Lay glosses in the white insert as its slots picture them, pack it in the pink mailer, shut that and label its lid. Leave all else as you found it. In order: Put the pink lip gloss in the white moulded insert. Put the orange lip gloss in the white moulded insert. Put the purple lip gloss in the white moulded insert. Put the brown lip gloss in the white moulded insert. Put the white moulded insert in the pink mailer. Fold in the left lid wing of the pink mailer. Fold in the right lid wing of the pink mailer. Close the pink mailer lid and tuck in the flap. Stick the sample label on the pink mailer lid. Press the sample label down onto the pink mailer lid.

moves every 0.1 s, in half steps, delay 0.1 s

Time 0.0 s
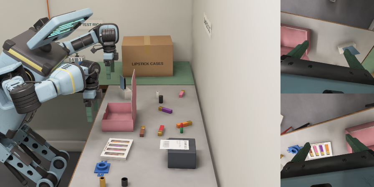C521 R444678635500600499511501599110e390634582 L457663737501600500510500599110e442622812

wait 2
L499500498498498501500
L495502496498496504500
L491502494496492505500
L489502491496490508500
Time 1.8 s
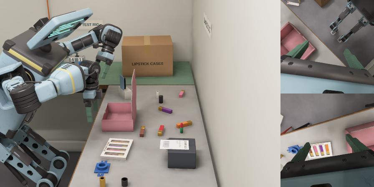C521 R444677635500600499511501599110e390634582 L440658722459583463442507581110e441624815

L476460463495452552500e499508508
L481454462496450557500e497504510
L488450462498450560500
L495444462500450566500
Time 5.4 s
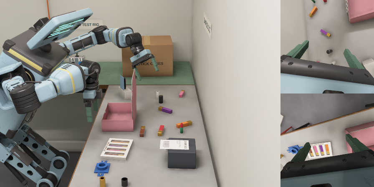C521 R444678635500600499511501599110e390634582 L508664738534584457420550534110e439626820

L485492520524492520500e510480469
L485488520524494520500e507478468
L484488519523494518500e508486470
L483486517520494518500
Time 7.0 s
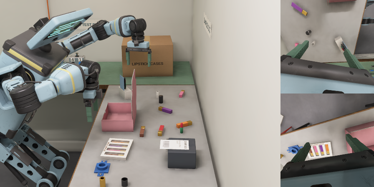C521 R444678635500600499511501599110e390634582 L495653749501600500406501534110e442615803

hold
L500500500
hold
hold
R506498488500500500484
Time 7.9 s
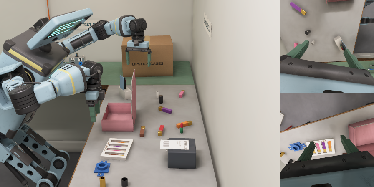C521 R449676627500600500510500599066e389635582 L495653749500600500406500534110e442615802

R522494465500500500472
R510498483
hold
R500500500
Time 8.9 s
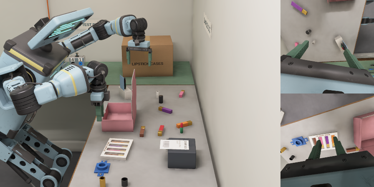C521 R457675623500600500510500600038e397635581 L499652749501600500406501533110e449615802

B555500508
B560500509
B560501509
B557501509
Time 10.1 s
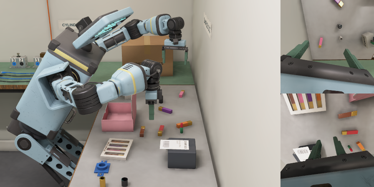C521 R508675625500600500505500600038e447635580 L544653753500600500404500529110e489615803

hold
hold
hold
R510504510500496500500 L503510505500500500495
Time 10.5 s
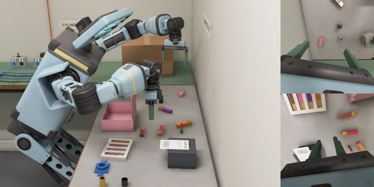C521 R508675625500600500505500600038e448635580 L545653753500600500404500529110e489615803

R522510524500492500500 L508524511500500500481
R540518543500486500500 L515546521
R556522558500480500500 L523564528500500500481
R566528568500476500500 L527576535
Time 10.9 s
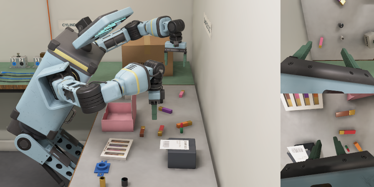C521 R514678631500600500497500600038e457635586 L547660756500600500404500529084e490620806

R569530573500476500500 L528580536500500500481
R569530573500476500500e570500563 L528582536e504538517
R569528573500476497500 L527582537500502500483e503536515
R568528572500474497500 L526576536e504532509
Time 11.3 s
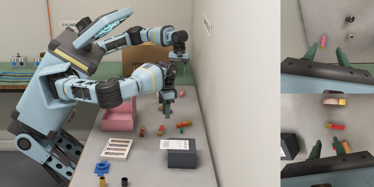C521 R529684647499600500479500598038e472635600 L553677764500600500404500529051e492629810

R568530572500474497500 L523570533500500500494
R568530567500476500500 L519552523
R562524564500478500500 L512532514
R545518549500484497500 L505514507
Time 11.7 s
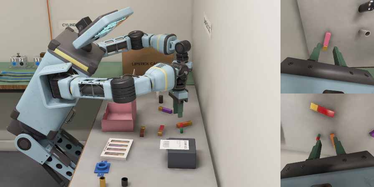C521 R544691662499600500462500592038e484639617 L558691770499600500404499529038e493635810

R529512531500490497500
R514506512
hold
hold
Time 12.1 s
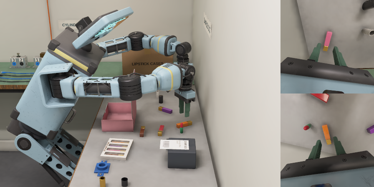C521 R549693668500600500456500590038e487640623 L558692770500600500404500529038e492635811

hold
hold
R500508500 L500508500
R500518500 L500520500
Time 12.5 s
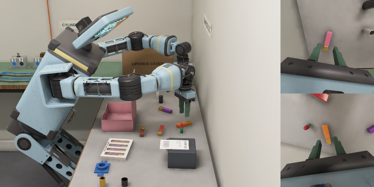C521 R549693668500600500456500590038e487640622 L558692770500600500404500529038e493635811

R500534500 L500536500
R500544500e503516500 L498546501
R499544498e503514500 L498544501
R500534500 L501538502
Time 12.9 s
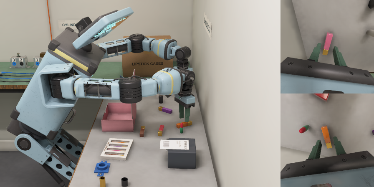C521 R549702668500600500456500590038e487643622 L558701771499600500404499529038e493639811

R500522500 L503524500
R500514500 L500514500
L500506500
R500502500
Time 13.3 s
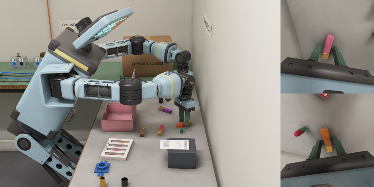C521 R549705668500600500456500590038e487645622 L558704771500600500404500529038e493641811

L500500500
R500500500500498500477 L499498498500500500477
hold
hold
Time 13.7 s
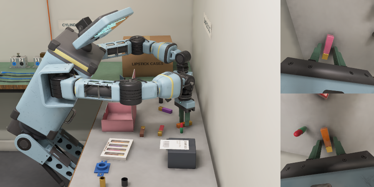C521 R549705668500600500455500589022e487645622 L558704771500600500404500529021e493641811

hold
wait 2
R500492500500500500496 L500490500500500500496
R499480498 L500478500
R497462495 L499460491
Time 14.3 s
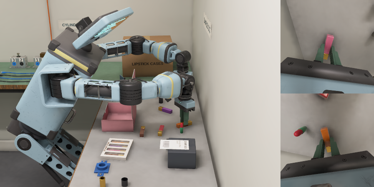C521 R549704668500600500455500589018e487644622 L558703771500600500404500529018e493640811

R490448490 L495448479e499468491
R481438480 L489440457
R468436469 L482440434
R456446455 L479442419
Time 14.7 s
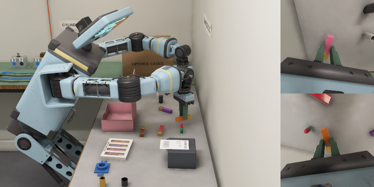C521 R546692664500600500455500589018e484638616 L556692764500600500404500529018e494634807

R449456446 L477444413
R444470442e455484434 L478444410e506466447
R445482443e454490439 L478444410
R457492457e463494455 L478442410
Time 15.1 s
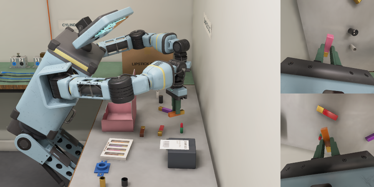C521 R535684653501600500455500589018e475635602 L552680745500600500404500529018e495627796

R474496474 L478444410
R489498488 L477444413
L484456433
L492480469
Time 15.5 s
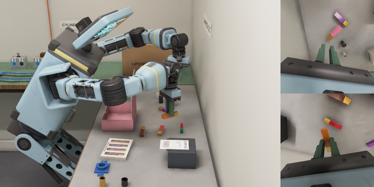C521 R530683648500600500455500589018e471635599 L547667726499600500404499529014e496622782

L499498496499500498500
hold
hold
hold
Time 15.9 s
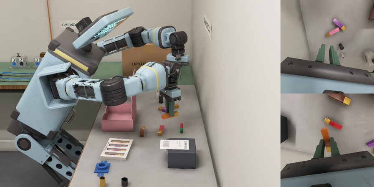C521 R530683648500600500455500589018e471635599 L546666725500600500404500529014e495622782

L496510498500508500503
L493522497500520500509
L489538495500536500500
L485552493500550500507
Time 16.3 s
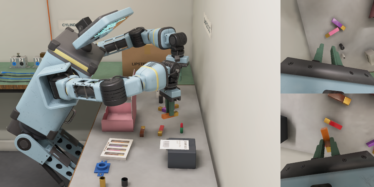C521 R530683648500600500455500589018e471635599 L545669724500600500408500539023e496624783

L481562491500558500500
L480564490500562500506e507530510
L480562490500560500500e506528508
L483558493501556502500e505528507
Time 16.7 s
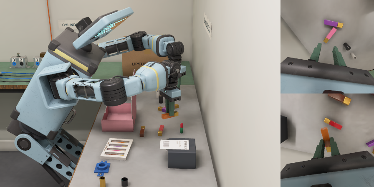C521 R530683648500600500455500589018e471635599 L541683722500600500433500574036e498631785

L487544495498542501500e505522504
L490530497500526500500
L496514498500512500500
hold
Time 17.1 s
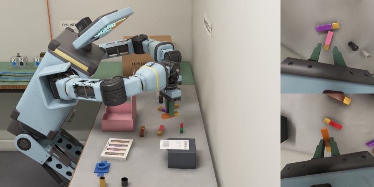C521 R530683648500600500455500589018e471635599 L539691721500600500455500589036e498634786

hold
L500500500500500500500
hold
L498508501
L498520501
L500536503
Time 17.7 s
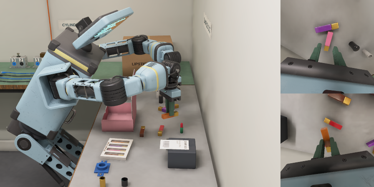C521 R530683648500600500455500589018e471635599 L539692721500600500456500590036e498635786

L500546503
L500546503
L500538503
L500526503
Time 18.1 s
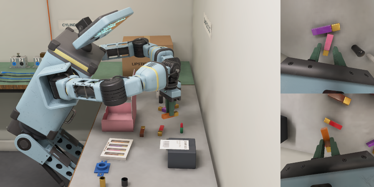C521 R530683648500600500455500589018e471635599 L539701721500600500456500590036e499640787

L500514500
L500506500
hold
hold
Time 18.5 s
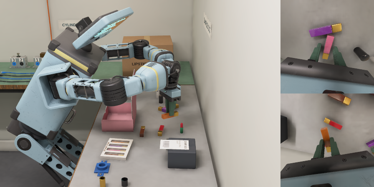C521 R530683648500600500455500589018e471635599 L539704722500600500456500590036e499642787

L500500500500500500479
hold
hold
hold
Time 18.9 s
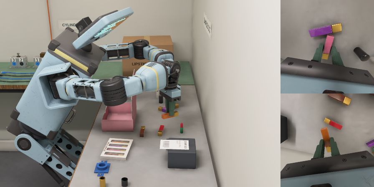C521 R530683648500600500455500589018e471635599 L539704722500600500456500590018e499642787

hold
L500500500500500500496
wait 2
L500490500
L498478501
L492460503e496470508
L481446508
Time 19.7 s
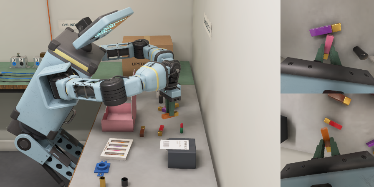C521 R530683648500600500455500589018e471635599 L538701722500600500456500590018e499639788

L462440519
L442440532
L430440540
L424442542
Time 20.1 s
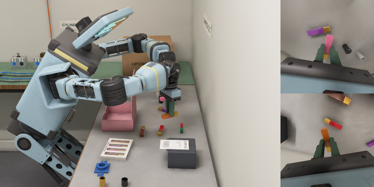C521 R530683648500600500455500589018e471635599 L529688726501600500456501590018e496631798

L420444542e475462557
L420444542e470462561
L418442544e469466554
L421442544e467468553
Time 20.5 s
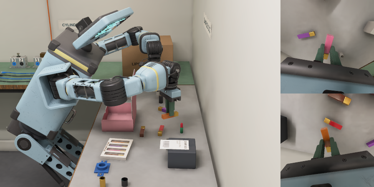C521 R530683648500600500455500589018e471635599 L512676735501600500456501590018e490623811

L421442544e464468550
L421444541
L423444540
L429450538
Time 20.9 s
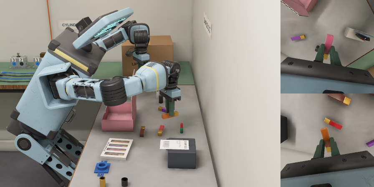C521 R530683648500600500455500589018e471635599 L495664744501600500456501590018e482617821

L446462528
L466474517
L484488509
L495496503
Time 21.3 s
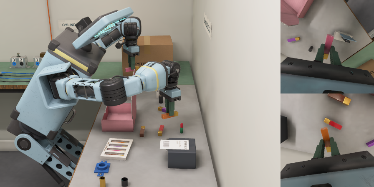C521 R530683648500600500455500589018e471635599 L484657750501600500456500590018e477615825

hold
hold
B499499499
B496495496
B493490492
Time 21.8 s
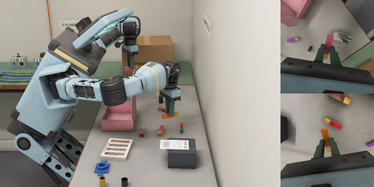C521 R530683647500600500455500589018e470635598 L484657750500600500456500590018e477615824

B489485488
B485480484
B481476481
B478472478
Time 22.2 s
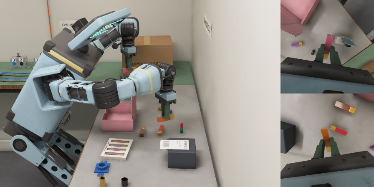C521 R521683635500600500459500591018e458635587 L480657739500600500460500591018e476615813

B475469475
B474467473
B472465472
B471464471
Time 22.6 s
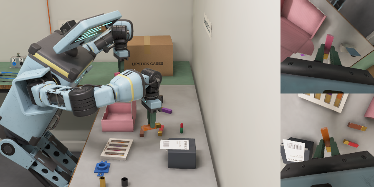C521 R503683613500600500466500594018e436635568 L469657720500600500467500594018e471615793

B471464470
B471464470
B472465471
B474467473
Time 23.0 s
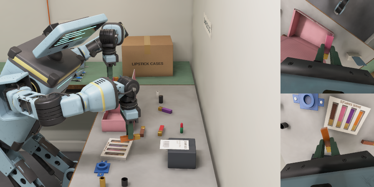C521 R479683589500600500474500597018e409635551 L456657698500600500475500597018e464615771

B476470475
B479473478
B482476481
B485480484
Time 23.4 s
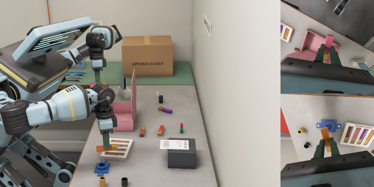C521 R459683571500600500481500598018e387635538 L443657681500600500482500598018e457615754

B488485488
B492490492
B496495496
hold
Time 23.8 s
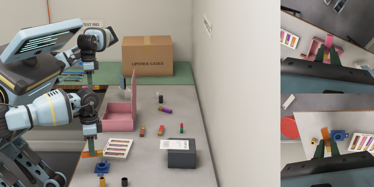C521 R449683563500600500485500599018e378635534 L437657674501600500486500599018e454615748

hold
hold
hold
L499500498
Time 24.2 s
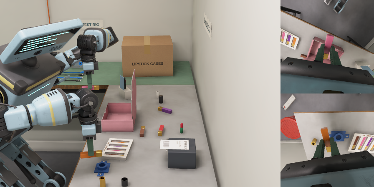C521 R449683563500600500485500599018e379635534 L437657674500600500486500599018e454615748

hold
hold
L506506488500502500500
L513514474500504500500
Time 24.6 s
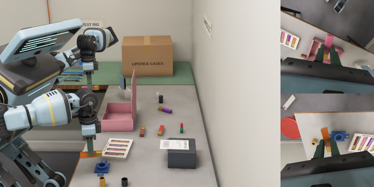C521 R449683563500600500485500599018e378635534 L437657674500600500486500599018e454615747

L523526449500506500500
L533536430500508500500
L538542419500510500500
L540544415499512498500
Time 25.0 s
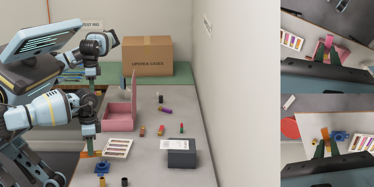C521 R449683563500600500485500599018e378635534 L443663662500600501491499600018e459618734

L541544412499512498500
L541544412497512500500e508518421
L542544411497512500500
L543544413499512498500
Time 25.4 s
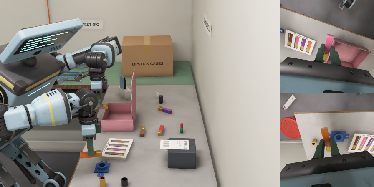C521 R449683563500600500485500599018e378635534 L452673643500600500500500600018e461623717

L542544414500512500500
L542544414500512500500
L540548415499510498500
L536552420499510498500
